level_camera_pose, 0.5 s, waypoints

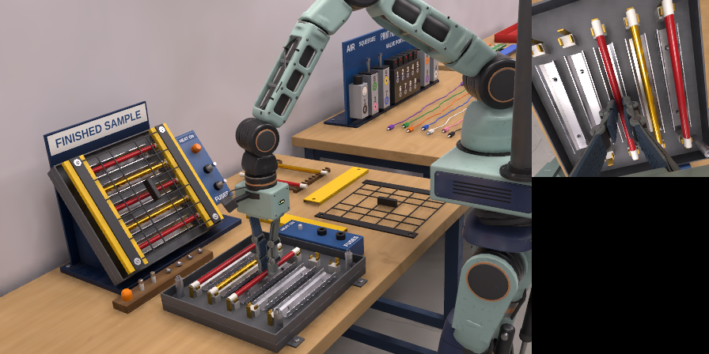R -50 657 1206, -1 100 0, -80 0 60, 11. Base. Camera 714, -3 36 93, 100 8 0
R487664551499600500420500560011 B500500500

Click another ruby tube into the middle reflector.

R487664552500600500420500560026
